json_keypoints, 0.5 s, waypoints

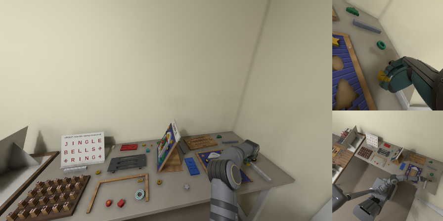R 467 -459 42, 0 0 -100, 43 -90 0, 16, tips 13 26 104, 20 55 105, 5 54 105. Base. Camera 31 142 635, 91 -15 -39, -17 -99 0
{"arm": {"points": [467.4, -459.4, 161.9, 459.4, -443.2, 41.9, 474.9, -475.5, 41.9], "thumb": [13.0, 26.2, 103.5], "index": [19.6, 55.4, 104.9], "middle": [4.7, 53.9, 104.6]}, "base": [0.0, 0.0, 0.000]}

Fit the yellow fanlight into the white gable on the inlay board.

{"arm": {"points": [467.0, -460.0, 176.1, 462.0, -450.3, 56.1, 471.2, -469.5, 56.1], "thumb": [13.0, 41.2, 98.5], "index": [18.6, 46.4, 101.9], "middle": [4.5, 46.2, 101.7]}, "base": [-0.3, 0.0, 0.000]}
